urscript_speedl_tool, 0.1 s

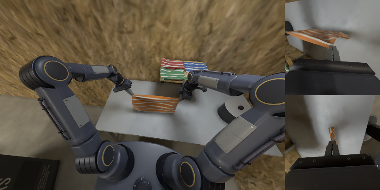R 276 562 400, -5 100 6, -13 6 -99, 2. L -84 561 451, 50 86 -7, -86 50 12, 2. Base. Head 8 52. Camera 791, 0 79 61, 100 0 0

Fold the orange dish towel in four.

speedl(in_tool([0.005, 0.086, 0.065, 0.11, -0.06, -0.01]), a=5) # right
rq_move(255) # right
speedl(in_tool([0.078, 0.038, 0.059, 0.00, 0.00, 0.00]), a=5) # left
rq_move(252) # left
set_base([0.000, 0.000, 0.00])
set_head([0.00, 0.00])
